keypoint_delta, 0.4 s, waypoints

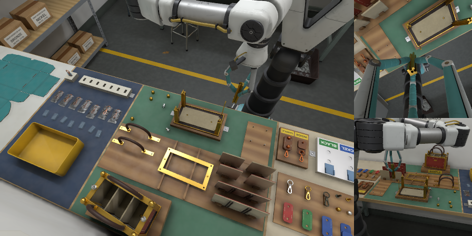R 199 536 431, 0 100 0, -17 0 99, 13, tips 0 -14 199, 9 6 199, -12 7 199. Base. Camera 740, -3 86 52, 100 4 0

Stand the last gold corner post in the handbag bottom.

R471504510496501515500500489t500508498i493497498m510492496 B500500500
